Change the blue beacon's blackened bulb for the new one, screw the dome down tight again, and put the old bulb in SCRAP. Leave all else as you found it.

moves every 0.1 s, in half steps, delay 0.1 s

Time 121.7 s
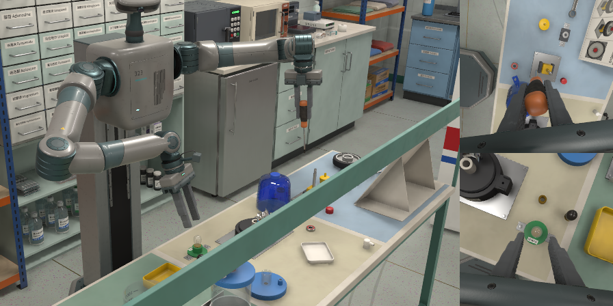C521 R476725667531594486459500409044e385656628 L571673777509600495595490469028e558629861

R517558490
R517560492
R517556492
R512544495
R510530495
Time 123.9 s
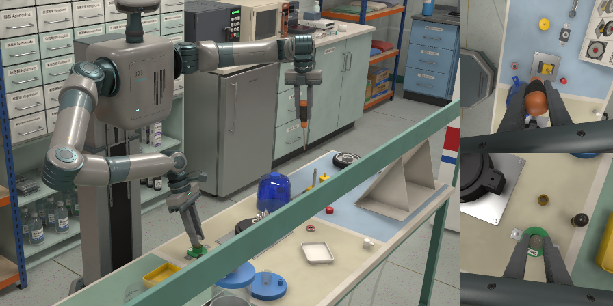C521 R481740665531594486459500409024e389663630 L571673777509600496595490469028e558629861

R504444504
R513426509
R530410519
R551404533e574458499
R575412547
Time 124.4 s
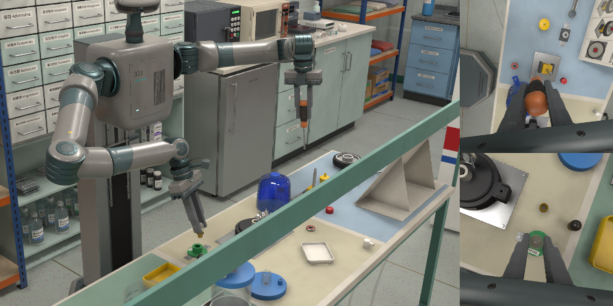C521 R484727666531594486459500409024e391659629 L571673777509600496595490469028e558629861

R596430561
R613454570
R624474577
R628490579e648504557
R628502581e643506565
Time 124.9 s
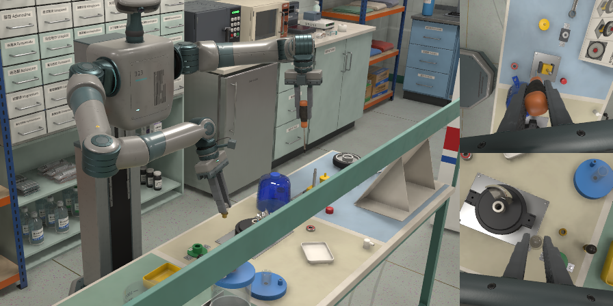C521 R504717678530594486459500409024e415655632 L571673777509600496595490469028e558629861

R617512576
R603524567
R577528549
R549528532
R526522516
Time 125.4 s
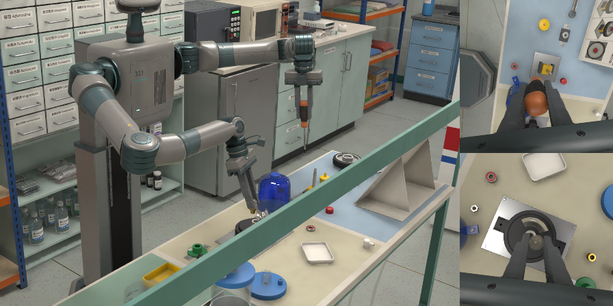C521 R525720690530594486459499409024e439657644 L571673777509600495595490469028e558629861

hold
hold
R498500500
hold
hold
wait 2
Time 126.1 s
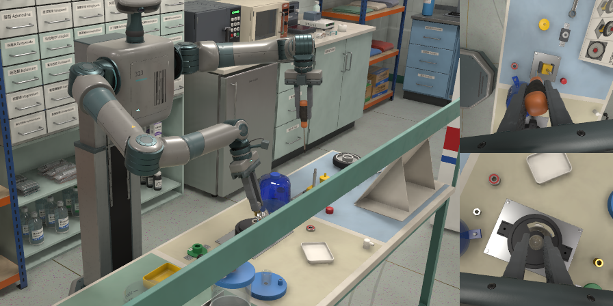C521 R528723692531594486459500409024e442659647 L571673777509600495595490470028e558629861

R496498498
hold
R496498498
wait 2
R498500500
R498506500
R498514500
R496520498
R496526498
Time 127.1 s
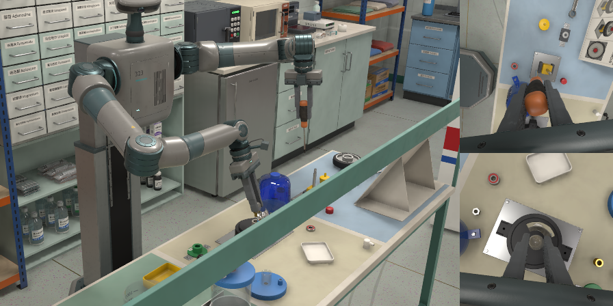C521 R528724691531594486459500409024e441659646 L571673777509600495595490469028e558629861

R496530498
R496532500
R498530500500498498500
R498528500
R498526500
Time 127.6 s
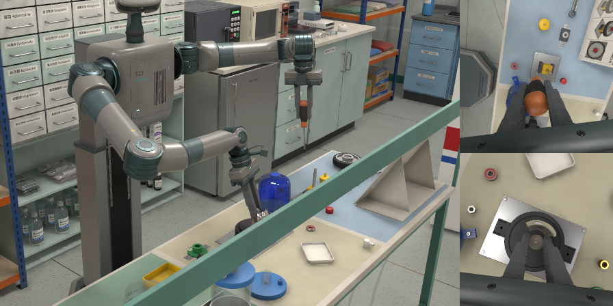C521 R528729691531594486459500409024e441663647 L571673777509600495595490469028e558629861

R498524500
R496528500
R496532498
R498532498
hold
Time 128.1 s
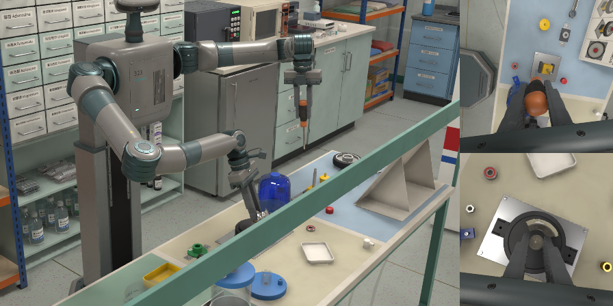C521 R528731691533593485459500409024e440665647 L570673777509599495595490470028e559629861

hold
hold
R496516498
R496504498
R496496498
R498492498
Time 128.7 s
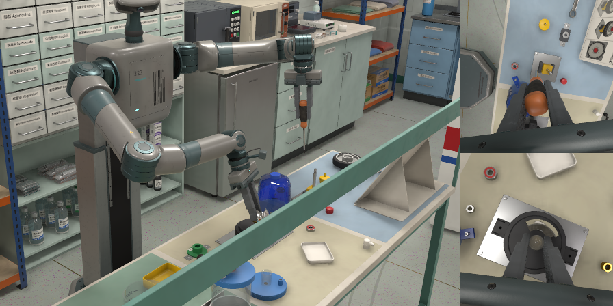C521 R528731691533593486460500409024e440665647 L571673777509600495595490470028e559629861

hold
hold
hold
hold
hold
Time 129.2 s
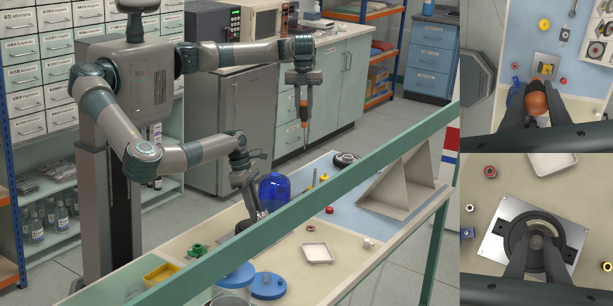C521 R528731691531594486460500409024e440664647 L571673777509600495595490469028e559629861

R498492498500500500516
hold
hold
hold
R496494502
R494486503
